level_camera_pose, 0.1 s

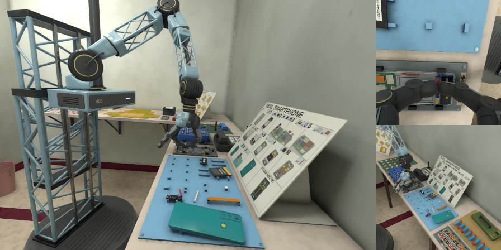R 5 292 791, -4 100 0, -100 -4 4, 0, tips 0 -13 158, 30 116 164, 0 9 160, -30 116 164. Camera 314, 1 22 97, 100 -6 0
R501573448496600500400496504000t500500500i500500500m500500500r500500500

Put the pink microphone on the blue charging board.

R501574448496600500400496504000t500501499m500497499
